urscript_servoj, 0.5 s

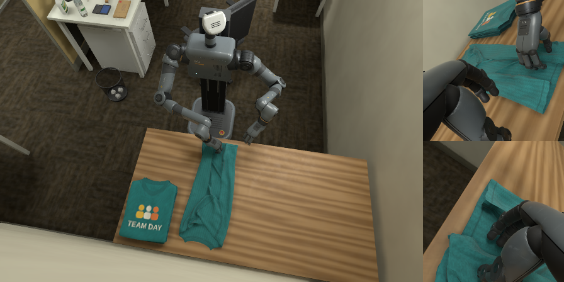R joints 51 20 -58 91 61 -70 -14, 519 101 29, -2 -15 -99, 14 98 -15, 39, tips 17 19 124, 26 75 125, 6 75 125, -15 75 121. L joints -4 51 15 132 70 -80 -8, 475 316 169, 5 -5 -100, -81 58 -7, 52, tips 17 -13 124, 27 -80 125, 6 -81 124, -16 -81 121. Torso joints 581. Base. Camera 1164 199 1557, -41 -7 -91, -17 99 0
servoj([0.8954, 0.3577, -1.0086, 1.5876, 1.0676, -1.2170, -0.2420]) # right
rq_move(150) # right
set_thumb([0.017, 0.019, 0.124]) # right
set_index([0.026, 0.075, 0.125]) # right
set_middle([0.006, 0.075, 0.125]) # right
set_ring([-0.015, 0.075, 0.121]) # right
servoj([-0.0784, 0.8925, 0.2672, 2.2984, 1.2297, -1.4028, -0.1396]) # left
rq_move(118) # left
set_thumb([0.017, -0.013, 0.124]) # left
set_index([0.027, -0.080, 0.125]) # left
set_middle([0.006, -0.081, 0.124]) # left
set_ring([-0.016, -0.081, 0.121]) # left
set_torso([0.581])
set_base([0.000, 0.000, 0.0000])

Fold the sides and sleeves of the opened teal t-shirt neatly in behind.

servoj([0.8849, 0.3576, -1.0097, 1.5796, 1.0693, -1.2038, -0.2532]) # right
rq_move(151) # right
set_thumb([0.017, 0.019, 0.123]) # right
set_index([0.026, 0.074, 0.125]) # right
rq_move(117) # left
